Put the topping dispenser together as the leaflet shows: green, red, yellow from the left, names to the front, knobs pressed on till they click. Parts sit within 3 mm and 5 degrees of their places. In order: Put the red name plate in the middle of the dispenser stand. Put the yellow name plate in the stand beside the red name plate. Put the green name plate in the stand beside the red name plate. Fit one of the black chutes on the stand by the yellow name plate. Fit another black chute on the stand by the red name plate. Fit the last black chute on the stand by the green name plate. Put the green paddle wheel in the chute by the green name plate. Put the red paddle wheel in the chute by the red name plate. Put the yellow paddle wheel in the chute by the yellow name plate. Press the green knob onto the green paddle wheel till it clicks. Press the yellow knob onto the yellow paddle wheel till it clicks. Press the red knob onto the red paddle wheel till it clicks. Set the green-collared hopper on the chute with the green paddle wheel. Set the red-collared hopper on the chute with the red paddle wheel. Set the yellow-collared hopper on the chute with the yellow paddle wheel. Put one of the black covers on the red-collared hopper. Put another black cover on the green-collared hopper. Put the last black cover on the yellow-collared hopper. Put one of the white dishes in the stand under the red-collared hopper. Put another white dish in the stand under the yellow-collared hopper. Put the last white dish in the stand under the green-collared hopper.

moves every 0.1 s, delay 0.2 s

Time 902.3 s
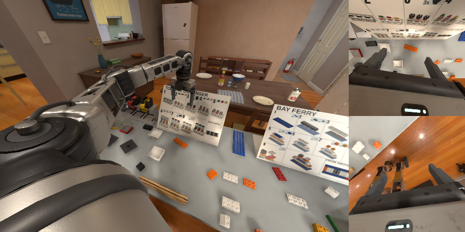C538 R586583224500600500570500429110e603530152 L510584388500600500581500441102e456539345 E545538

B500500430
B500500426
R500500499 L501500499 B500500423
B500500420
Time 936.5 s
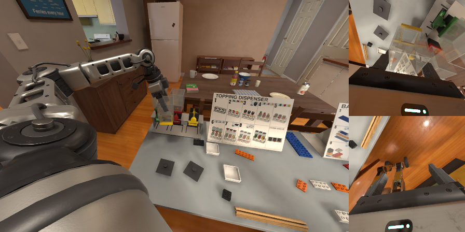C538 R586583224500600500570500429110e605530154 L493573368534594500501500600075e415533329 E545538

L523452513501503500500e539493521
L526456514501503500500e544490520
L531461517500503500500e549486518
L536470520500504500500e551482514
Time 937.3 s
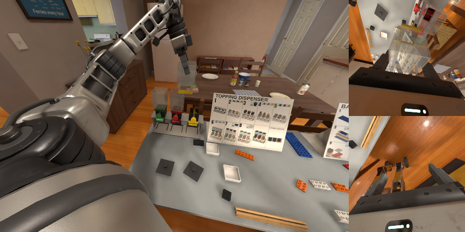C538 R586583224500600500570500429110e605530154 L517539381534594496511501599075e452526344 E545538

L529544517501503499500
L524547515501502500500
L516546510
L509543506500501500500
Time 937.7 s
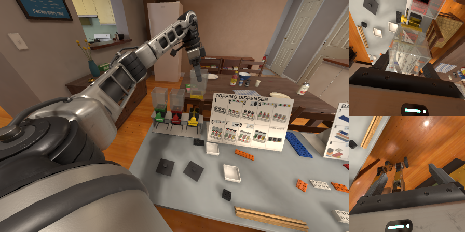C538 R586583224500600500570500429110e605530154 L532552389534594494517500599075e467528345 E545538

L503532503
L500519501
L499508500
hold
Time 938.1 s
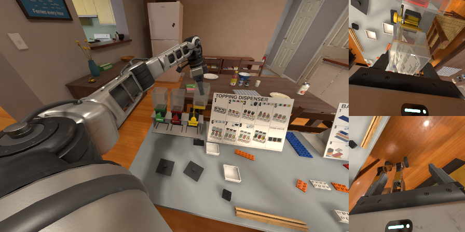C538 R586583224500600500570500429110e605530154 L537570392533594493518500598075e471534345 E545538

L500500500
hold
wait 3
L498501499501500500500
L496502498503500501500
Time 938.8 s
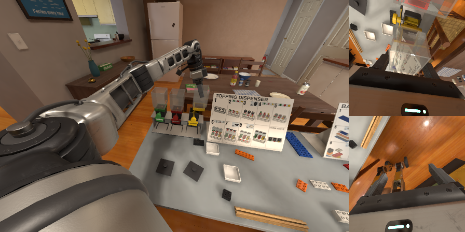C538 R586583224500600500570500429110e605530154 L537572392533594494518500598075e470536345 E545538

L492504497504500502500
L490506495505500503500
L492507496504500503500
L496507498
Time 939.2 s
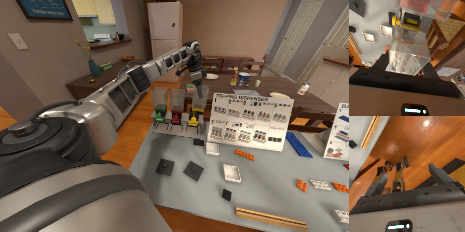C538 R586583224500600500570500429110e605530154 L536573392532595497518497598075e466537345 E545538

L499507500
L499505500
L498502502
L496501505
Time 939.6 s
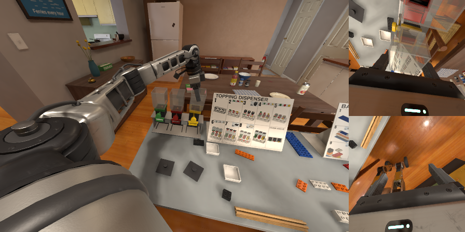C538 R586583224500600500570500429110e605530154 L533576391529596501518494598075e463538345 E545538

L497502505499500499500
L498504504497500498500
L498506503497500497500
L498505502497500497500
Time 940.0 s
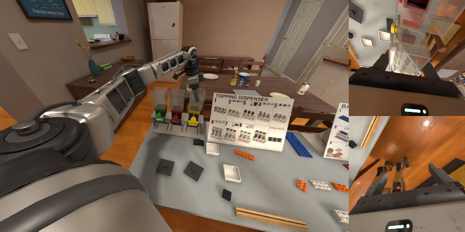C538 R586583224500600500570500429110e605530154 L532577392530595500518495598075e463539345 E545538

L499504501498500498500
L500503501498500499500
hold
L500500500
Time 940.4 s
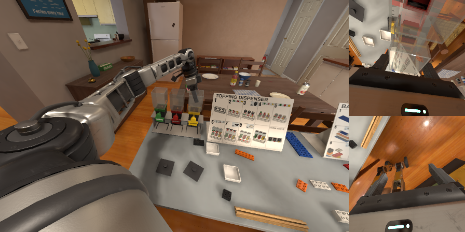C538 R587583224500600500570500429110e605530154 L532580393534594495518499598075e463540345 E545538

hold
hold
L500500500500500500510
L500499500
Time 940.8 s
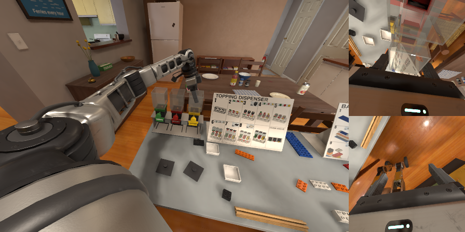C538 R586583224500600500570500429110e605530154 L532580393534594494518499598075e464540345 E545538

L500494500
L500487500
L500476500
L500466499
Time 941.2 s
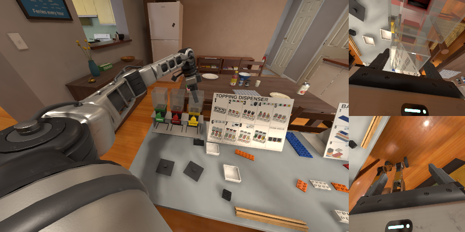C538 R586583224500600500570500429110e605530154 L532578393534594494518499598085e464540345 E545538

L499465493501502501500
L498471484501505502500
L497484472502510503500
L496496461503514504462
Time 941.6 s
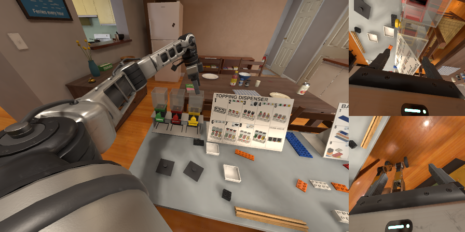C538 R586583224500600500570500429110e605530154 L531565391533594494520499598085e464534345 E545538

L495507455503516505500
L495515454503517505500
L496524455503517505500
L496532457503516505500
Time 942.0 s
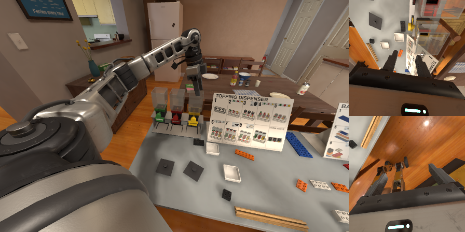C538 R586583224500600500570500429110e605530154 L530564374526596493540496591047e457535345 E545538

L496537461503515505500
L496540464503514505500
L496542467502513504500
L496544469502513504500
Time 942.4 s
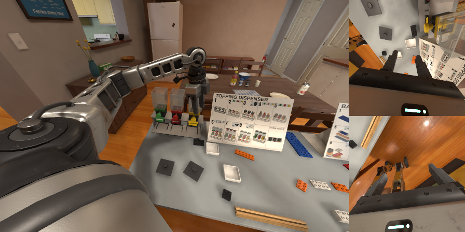C538 R586583224500600500570500429110e605530154 L528578356517598494561495579047e451540344 E545538

L497544470502512504500
L497544470502512503500
L497543470503512504500
L497543470503513504500
